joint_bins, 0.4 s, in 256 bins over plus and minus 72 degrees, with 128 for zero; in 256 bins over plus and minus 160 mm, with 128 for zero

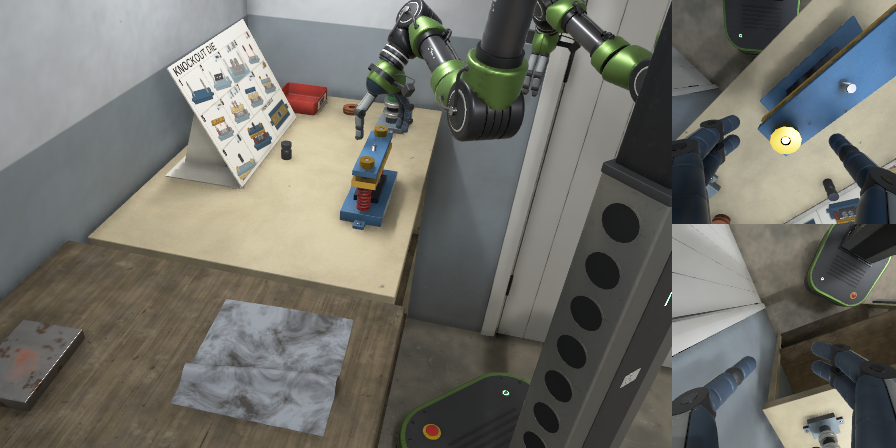R joints 3 -7 116 -32 -86 -128, 445 -301 168, 0 0 -100, -50 87 0, 60, tips 0 -39 145, 12 38 146, -12 38 146. L joints -18 0 104 -41 -112 -87, 444 174 140, 0 0 -100, 2 100 0, 96, tips 0 58 145, 12 -55 147, -12 -56 147. Torso joints 827. Base. Camera -510 874 671, 70 -44 -56, -50 -86 4

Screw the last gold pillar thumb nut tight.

128 128 128 128 128 128 121 128 128 128 128 128 128 128 128 128 128 128 128 128 128 128 193 128 128 128 128 128 128 128 128 128 128 128 128 128
